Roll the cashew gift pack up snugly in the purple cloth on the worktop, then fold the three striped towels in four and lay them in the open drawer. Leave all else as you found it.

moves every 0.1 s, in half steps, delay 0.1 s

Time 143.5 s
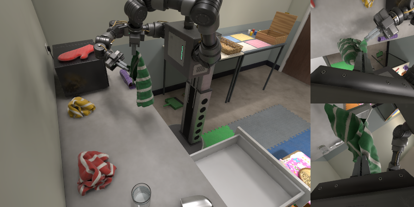C539 R469624486580530447560461570002e438600590 L478596475487595528496471596004e554538446

R496474520515510530500 L504508496503516510500
R496474520515510530500 L503506496504516509500
R496472520513510531500 L502508495504516509500
R497472521513510531500 L502508495504516507500
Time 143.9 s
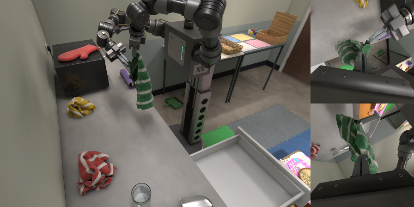C539 R469618490568550446572468562002e440583595 L479598474484593532508469595004e556541442

R497474521513512531500 L502508495504516507500
R497472521512512530500 L503508496504516509500
R495472522514510529500 L503508496504516509500
R495472522515510530500 L504508496504516509500
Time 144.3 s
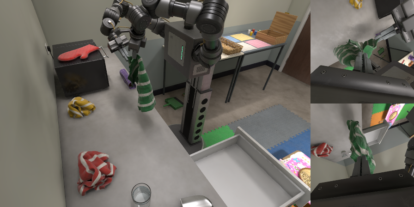C539 R468613494551568447582480553002e446567598 L479599473482592536520467592004e558543438

R497472521515510530500 L504506494504516509500
R496472520512510530500 L504506494504514509500
R496474520511508526500e554434500 L503506496504514507500
R495478518512508523500e549444500 L504506498503512505500
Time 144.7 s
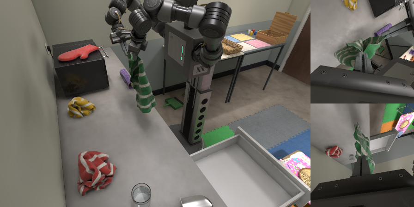C539 R467608498533581451588492546002e455553599 L480601471481589541531466589004e560546434

R495484513509506518500e537460498 L502504499502508504500
R498488510506504513500e524476499 L501504497502506504500
R498494505e513488500
hold
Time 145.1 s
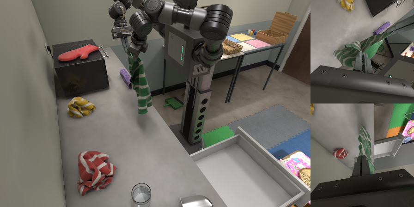C539 R466604501522586455590500543002e463544599 L480602471481588543537466586004e561548432

hold
hold
hold
hold
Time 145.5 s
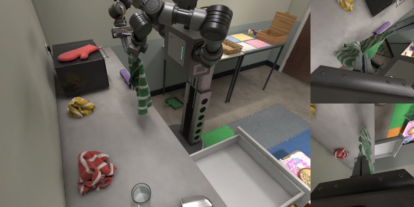C539 R466604501521587455590500543002e464544599 L480602471481588543538466586004e561548432

hold
L501500502498500501536
hold
hold
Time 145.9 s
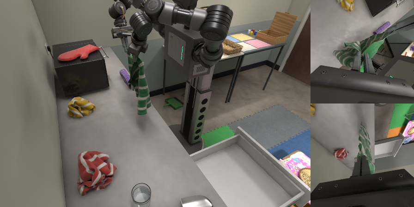C539 R466604501522587455590500543002e463544599 L480602471480588543538467586017e561548432

hold
hold
hold
hold
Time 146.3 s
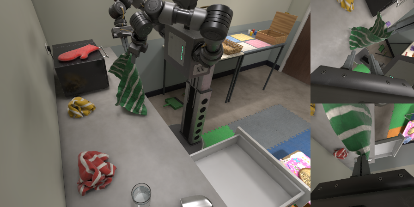C539 R466604501521587455590500543002e463544599 L480602471480588542538467587040e561548432

hold
hold
R500496500 L504500494501504502500
R502492499501500502500 L506500486503508505500
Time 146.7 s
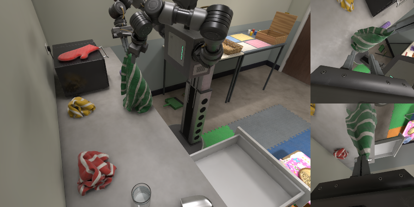C539 R466604501521587455590500543002e463544599 L480602471480588542538467586040e561548432

R503488496504500503500 L511500477502512508500
R503486496 L515500468502516513500
R502482495505502502500 L520498459503522516500e527522473
R503480496506502504500 L524500453503526519500e532528471
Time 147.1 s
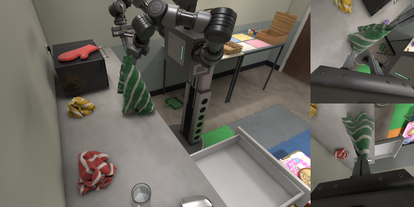C539 R466602500521588456590500543002e465543598 L482602466479586546548469582040e564549430

R502478495506500504500 L524502453503526519500e530530470
R503478496506500504500 L523508455503526521500e529534468
R503476496506500504500 L515524468509522522500
R503478496506500504500 L511542481514516524500
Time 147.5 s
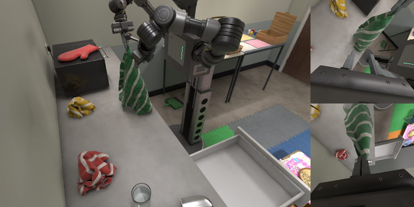C539 R467598499518590461591500542002e470540594 L487603457475582552566475571040e570556423

R502476495506500504500 L507554492517512525500
R502476495508500503500 L505560497520512526500
R502478495509500505500 L504562498520510526500
R502478495507500505500 L504560498520510526500
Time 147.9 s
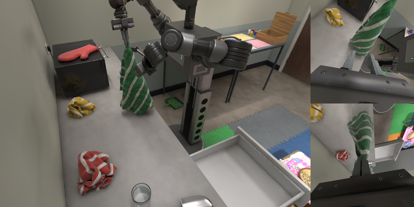C539 R467593498517592465591500542002e475537590 L488614455468570564576479561040e578570414

R503478496506500504500 L506560499520510526500
R503476496506500504500 L507560501521510525500
R501476497506500504500 L504560500521510525500
R501478497506502504500 L505560497520510526500
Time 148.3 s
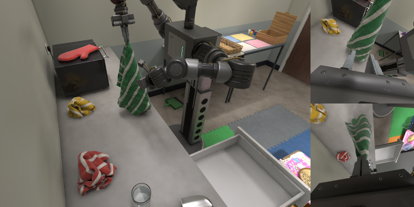C539 R468589497514594469590500543002e482535585 L489624455462556574583485554040e584586408

R503478496506502504500 L505560497520510526500
R503478496506500504500 L506558499519510524500
R503480496505500502500 L506552499518508522500
R501482497505500502500 L506544499514508520500
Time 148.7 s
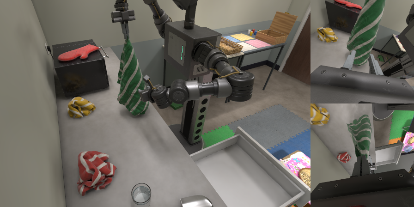C539 R468584496512596474591500542002e488533581 L490638454459536584589494546040e587598405

R500488500 L504534500512506514500
R500490500503500501500 L502524499507504510500
R500494500501500502500 L500512500
L501504502
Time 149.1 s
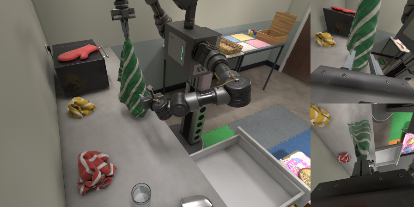C539 R468582496511596476591500542002e491533578 L491644454459526588591499542040e587605405

R501500502
L501500502500500500500
hold
hold
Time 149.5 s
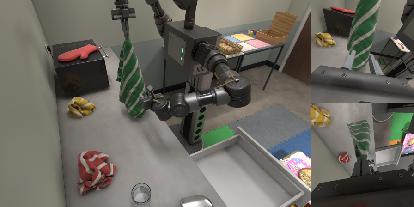C539 R469582496511597476591500542002e492533577 L491645454459526588591500542040e587605405

L500498500
hold
hold
hold
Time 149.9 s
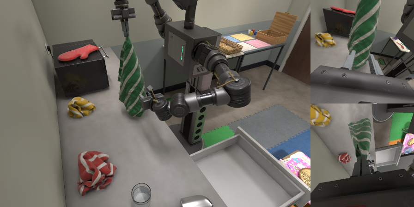C539 R468582496511597476591500542002e492533577 L491644454459526588591500542040e587605405

hold
hold
hold
hold
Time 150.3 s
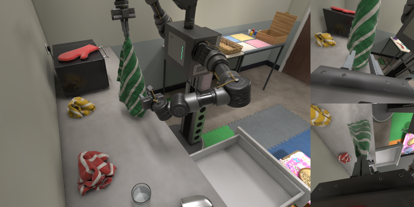C539 R468582496511597476591500542002e492533577 L491644454459526588591500542040e587605405

hold
hold
hold
hold
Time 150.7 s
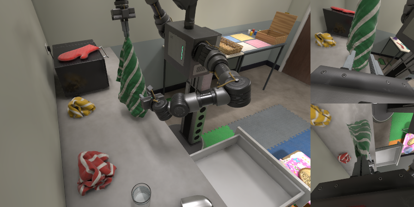C539 R468582496511597476591500542002e492533577 L491644454459526588591500542040e587605405

hold
hold
hold
hold
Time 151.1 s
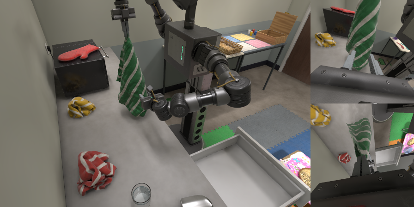C539 R468582496511597476591500542002e492533577 L491644454459526588591500542040e587605405

hold
hold
hold
hold
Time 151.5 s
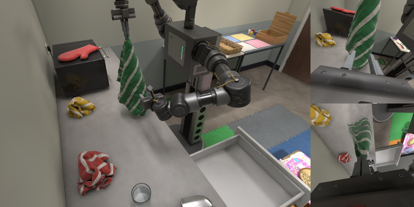C539 R468582496511597476591500542002e492533577 L491644454459526588591500542040e587605405

hold
hold
hold
hold
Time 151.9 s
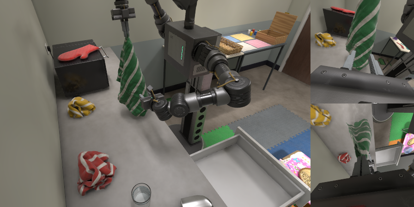C539 R468582496511597476591500542002e492533577 L491644454459526588591500542040e587605405

hold
hold
hold
hold
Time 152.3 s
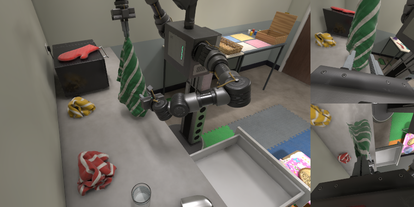C539 R468582496511597476591500542002e492533577 L491644454459526588591500542040e587605405

hold
hold
hold
hold
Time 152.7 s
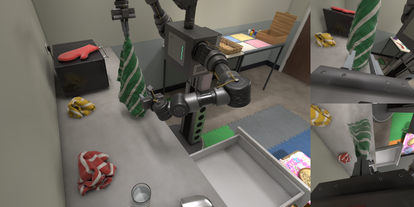C539 R468582496511597476591500542002e492533577 L491644454459526588591500542040e587605405

hold
hold
hold
hold
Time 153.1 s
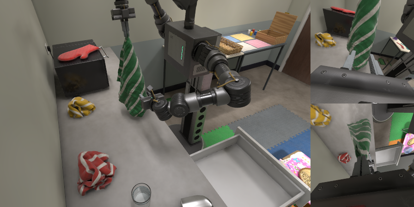C539 R468582496511597476591500542002e492533577 L491644454459526588591500542040e587605405

hold
hold
hold
hold
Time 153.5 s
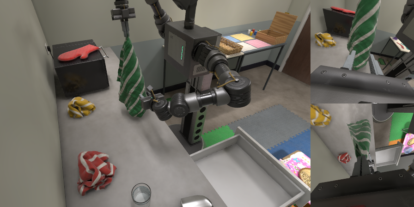C539 R468582496511597476591500542002e492533577 L491644454459526588591500542040e587605405

hold
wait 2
R498500501502506499500
R498500501501510497500
R499500503503518496500
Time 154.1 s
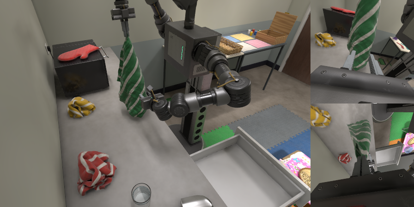C539 R468582496511597477592500540002e492533577 L491644454459526588591500542040e587605405

R499498503502524495500
R497498504504530494500
R496498504504534494500
R497500504505538493500
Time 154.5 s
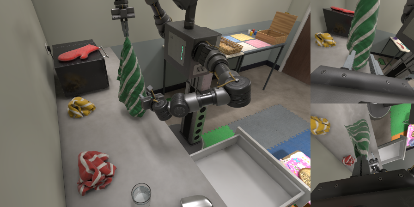C539 R468582496510597477597495524002e492533577 L491644454459526588591500542040e587605405

R496500502505540491500
R496500502505538491500
R496500504505538493500
R496500504505538493500
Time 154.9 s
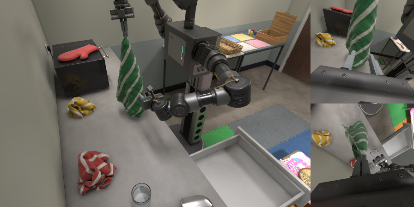C539 R467582497510597477599489497002e492534575 L491644454459526588591500542040e587605405

R497500504505540493500
R497500504505538491500
R497500504505538491500
R496500504505538491500
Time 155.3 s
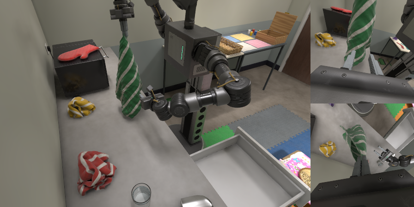C539 R466582498509597478594484471002e493535573 L491644454459526588591500542040e587605405

R496500504505540493500
R496500504505538493500
R497498504505538493500
R497500504505538493500
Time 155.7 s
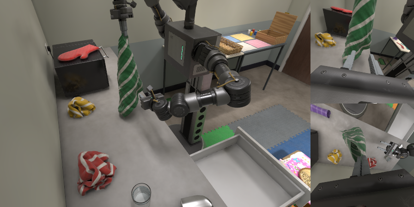C539 R465582498509597479582481446002e493536571 L491644454459526588591500542040e587605405

R497500504505540493500
R497500504505538491500e501502497
R497500504505538491500
R496500504505538491500
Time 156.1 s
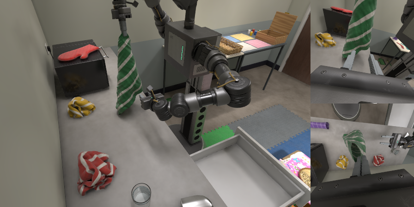C539 R465582499509598480564479426002e494537569 L491644454459526588591500542040e587605405

R496500504504538494500e501502497
R496500502505540493500e501500502
R497498504505540493500
R497498504505538491500e501500502
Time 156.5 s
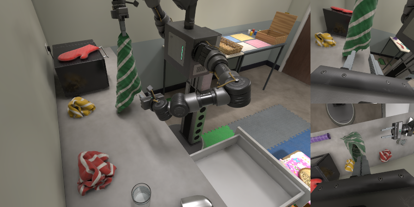C539 R464582499509598481541479411002e494537568 L491644454459526588591500542040e587605405

R496498504503538492500 Le500494500
R496500504504538494500e497498504
R496500504504540494500
R497500504504540494500e499498503
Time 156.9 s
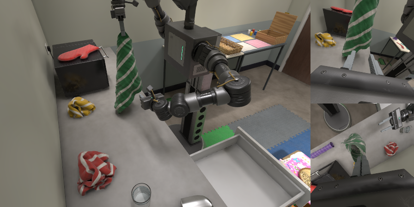C539 R463582500508598481515480403002e494537568 L491644454460526588591500542040e587604405

R497500504504540494500
R497500504504538494500e502500499 L500500500
R497500504504538494500e500500500
R497500504503538492500e499498503
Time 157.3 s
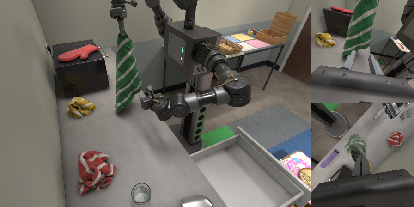C539 R463582500508598481487482402002e494537568 L491644454459526588591500542040e587604405

R497498504503540492500e501498502
R497498504504540494500e501498502
R497500504504538494500
R497500504504538494500e503502496
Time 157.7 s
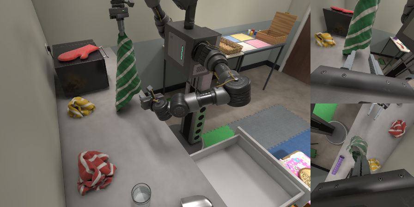C539 R462582501507598482461486409002e494537569 L491644454460526588591500542040e587604405

R496500502505538493500e503502496
R497500504505538493500
R496500504504540494500e500500500
R497500504503540492500e497500504
